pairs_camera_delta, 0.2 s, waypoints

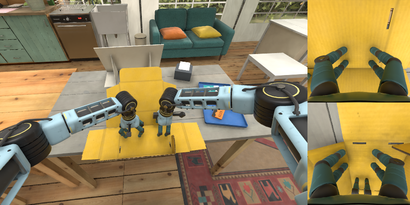R 40 125 684, -10 63 77, 8 77 -63, 59, tips 19 -37 131, 19 38 132, -19 38 131, -19 -35 131. L -107 151 681, 0 70 72, -100 6 -6, 51, tips 19 33 131, 19 -34 131, -19 -34 131, -19 33 131. Base. Head -6 46. Camera 1391, 0 -70 -72

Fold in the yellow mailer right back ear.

R: position x=+7 y=-14 z=-16 rotation rx=-0.1 ry=-0.7 rz=+0.7 grip=+1 thumb thumb_x=+0 thumb_y=+0 thumb_z=+0 index index_x=+0 index_y=+0 index_z=+0 middle middle_x=+0 middle_y=-1 middle_z=+0 ring ring_x=+0 ring_y=-3 ring_z=+0 | L: position x=+0 y=+9 z=+7 rotation rx=-0.2 ry=-0.1 rz=+0.2 grip=+4 thumb thumb_x=+0 thumb_y=+0 thumb_z=+0 index index_x=+0 index_y=-5 index_z=+1 middle middle_x=+0 middle_y=+2 middle_z=+0 ring ring_x=+0 ring_y=-1 ring_z=+0 | base forward=+0 left=+0 turn_left=+0.0
